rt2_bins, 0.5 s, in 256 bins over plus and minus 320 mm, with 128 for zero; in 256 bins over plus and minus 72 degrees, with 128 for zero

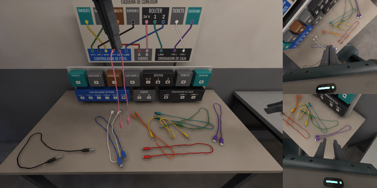R 506 -552 243, 46 33 -82, 58 -82 0, 30. L 512 73 501, 20 -15 -97, -60 -80 0, 2. Base. Head 0 36. Camera 139 -1 588, 81 0 -59, 0 -100 0

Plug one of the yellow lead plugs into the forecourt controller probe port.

0 128 128 128 128 128 128 196 129 135 127 128 128 131 255 128 128 128 128 128
